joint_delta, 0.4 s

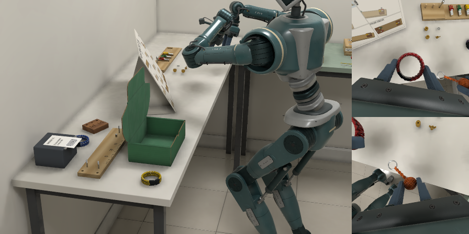R joints 75 49 -65 99 -90 88 -6, 495 -194 935, 10 29 -95, 81 -58 -10, 31. L joints 75 7 -68 98 -133 111 82, 488 -16 959, 46 7 -88, 13 -99 0, 66. Torso joints 334. Base. Camera -953 1975 1739, 57 -71 -41, -78 -63 0

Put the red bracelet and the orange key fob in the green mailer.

R500500500500500500500493 L500500500501500500500494 B478553530
